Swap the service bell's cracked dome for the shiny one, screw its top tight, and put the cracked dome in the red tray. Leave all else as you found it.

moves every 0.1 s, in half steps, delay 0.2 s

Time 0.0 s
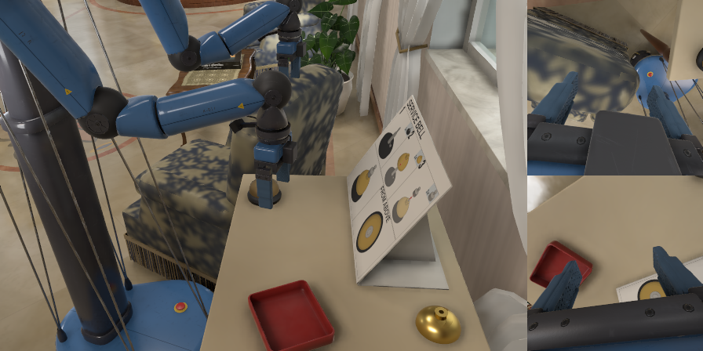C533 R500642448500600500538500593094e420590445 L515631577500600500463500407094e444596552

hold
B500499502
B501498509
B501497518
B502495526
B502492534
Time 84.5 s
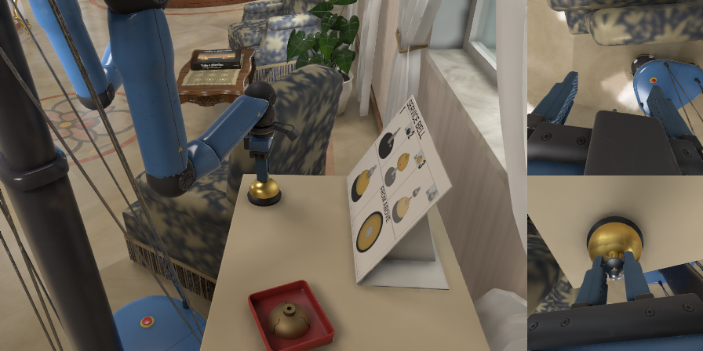C533 R493670508500600500460500408025e447625444 L386656625500600500567500426094e377621549

R500506500500608500500
R500506500500610500500
R500506500500608500500
R500506500500608500500
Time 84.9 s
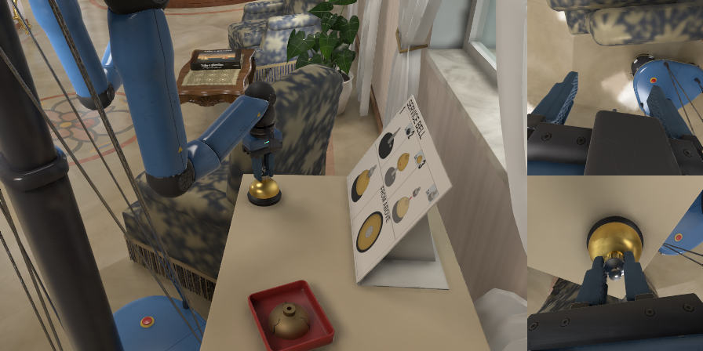C533 R493670508500600500402500478025e447625444 L386656625500600500567500426094e377621549

R500506500500610500500
R500506500500610500500
R500506500500608500500
R500506500500608500500
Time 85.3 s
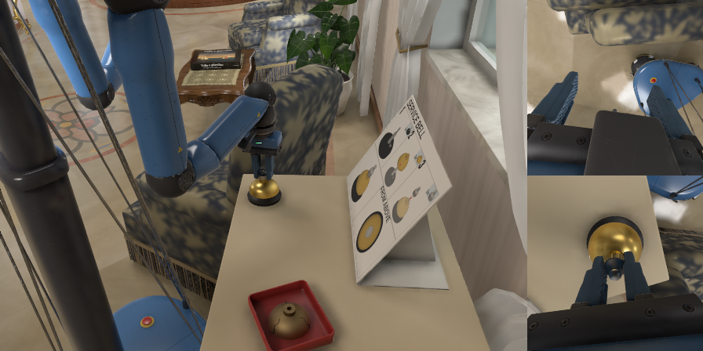C533 R493670508500600500413500549025e447625444 L386656625500600500567500426094e377621549

R500506500500608500500
R500506500500608500500
R500506500500610500500
R500506500500610500500
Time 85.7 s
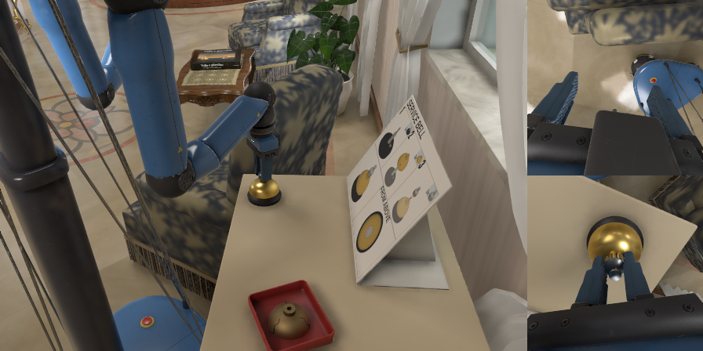C533 R493670508500600500477500597025e447625444 L386656625500600500567500426094e377621549

R500506500500608500500
R500506500500608500500
R500506500500610500500
R500504500500608500500
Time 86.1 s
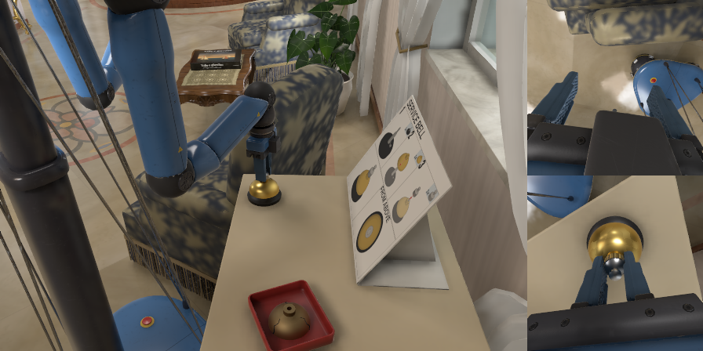C533 R493670508500600500565500576025e447625444 L386656625500600500567500426094e377621549

R500502500500608500500
R500502500500610500500
R500500500500602500512
R500500500500562500500
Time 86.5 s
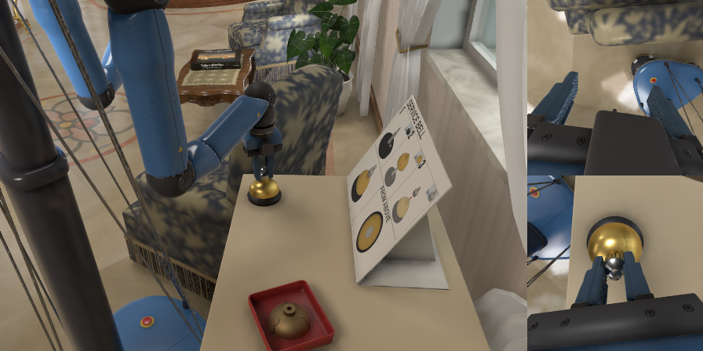C533 R493670508500600500600500503025e447625444 L386656625500600500567500426094e377621549

R500500500500520500500
hold
hold
hold
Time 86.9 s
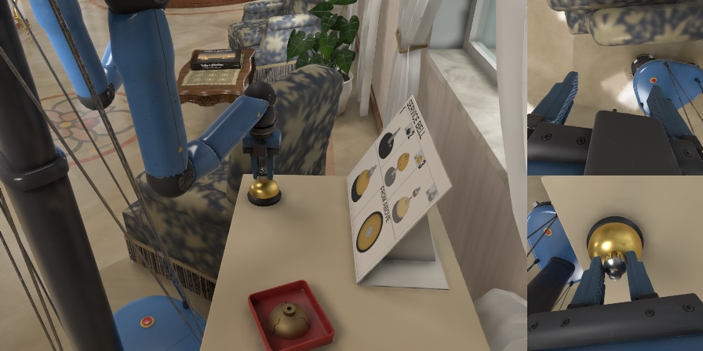C533 R493670508500600500599500485037e447625444 L386656625500600500567500426094e377621549

R500500500500492500500
R500500500500456500500
R500500500500418500500
R500500500500402500500
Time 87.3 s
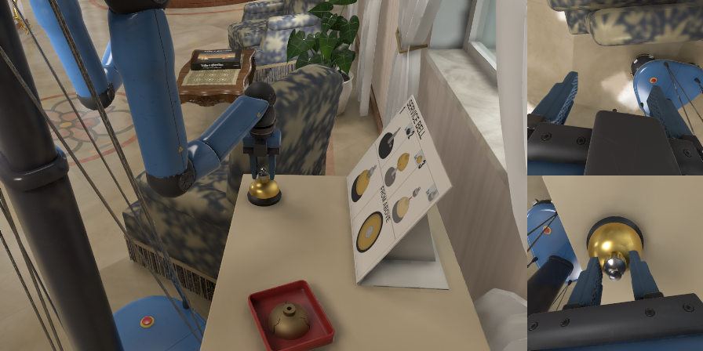C533 R493670508500600500600500500037e447625444 L386656625500600500567500426094e377621549

R498500499500400500500
R498500499500398500500
R500498500500398500500
R500498500500400500500
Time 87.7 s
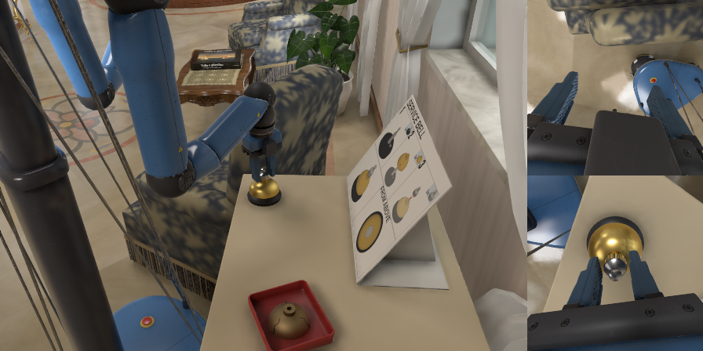C533 R493670508500600500572500569037e447625444 L386656625500600500567500426094e377621549

R500500500500400500500
R501500498500398500500
R501500498499398502500
R500500500499398502500
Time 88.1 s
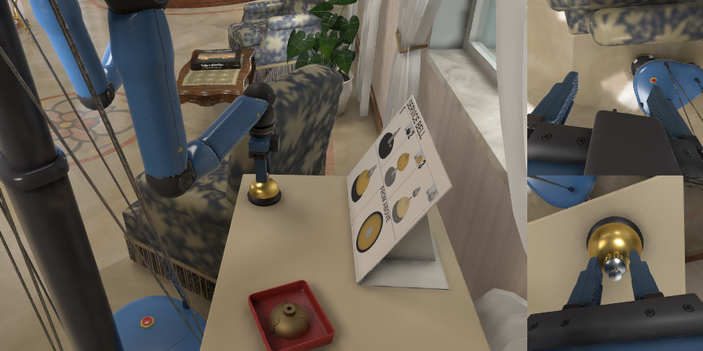C533 R493670507500600500492500600037e447625444 L386656625500600500567500426094e377621549

R500500500500400500500
R500500500500400500500
R500500500500398500500
R500498500500398500500
